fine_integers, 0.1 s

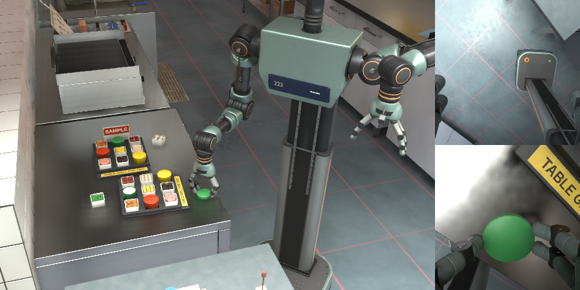R 329 -264 31, 1 0 -100, -4 -100 0, 50, tips 0 -34 145, 12 33 146, -12 34 146. L 314 327 442, 0 0 -100, 0 -100 0, 126, tips 0 75 145, 12 -74 147, -12 -74 147. Base. Camera 1633 475 1226, -74 -39 -55, -47 88 2
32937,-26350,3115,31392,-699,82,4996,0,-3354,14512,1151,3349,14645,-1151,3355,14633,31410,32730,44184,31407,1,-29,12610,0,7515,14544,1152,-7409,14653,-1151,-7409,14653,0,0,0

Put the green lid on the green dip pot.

33854,-28116,6563,31393,-695,66,3534,0,-2776,14393,1152,2871,14584,-1151,2869,14570,31406,32723,44186,31411,0,-20,12610,0,7515,14544,1152,-7409,14653,-1151,-7409,14653,-8,4,1
